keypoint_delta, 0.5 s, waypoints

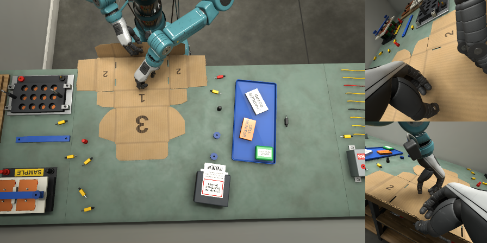R -178 946 559, 45 89 2, 4 0 -100, 15, tips 15 32 125, 21 63 125, 4 63 125. L -143 987 430, 10 99 8, 74 -13 65, 30, tips 16 -24 124, 21 -70 125, 4 -69 125. Base. Camera 1007, 0 97 24, 100 0 0

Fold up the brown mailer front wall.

R500498488501500491500500510t500500499i500491500m500489500 L499511502510497507501502500t500500500i501488502m500500500 B500500500
